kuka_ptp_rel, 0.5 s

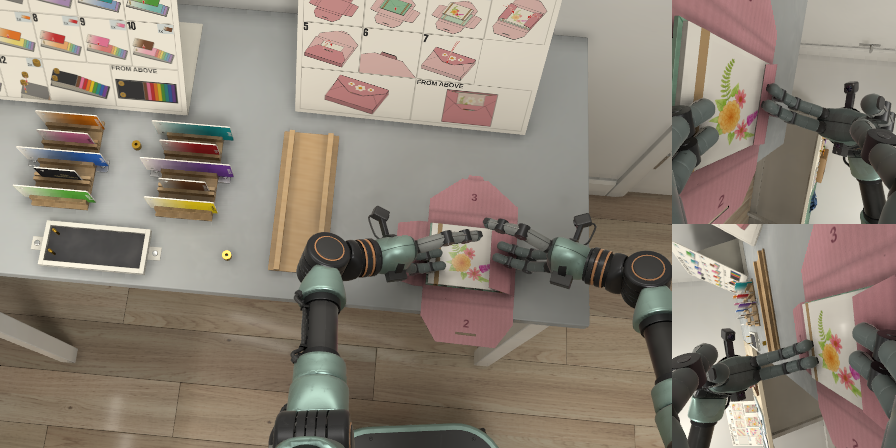R joints 2 7 66 85 -61 75, 488 -99 79, 42 84 -35, -15 -32 -93, 101, tips 0 -60 145, 12 58 146, -12 58 146. L joints 11 -5 55 69 -70 71, 477 -24 75, 16 -91 -38, 6 -37 93, 101, tips 0 60 145, 12 -59 147, -12 -59 147. Torso joints 876. Base. Camera 141 188 1308, 30 -2 -95, -4 -100 0

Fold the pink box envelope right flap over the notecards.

R: PTP_REL {A1 0.24, A2 -0.15, A3 -0.57, A4 -0.26, A5 0.13, A6 -0.30}
R: GRIP(102.0)
R: SET_middle({middle_x 0.0, middle_y 1.3, middle_z 0.4})
L: PTP_REL {A1 -1.01, A2 0.49, A3 6.37, A4 -4.50, A5 -2.58, A6 5.35}
L: GRIP(106.3)
L: SET_middle({middle_x 0.0, middle_y 1.8, middle_z 0.2})
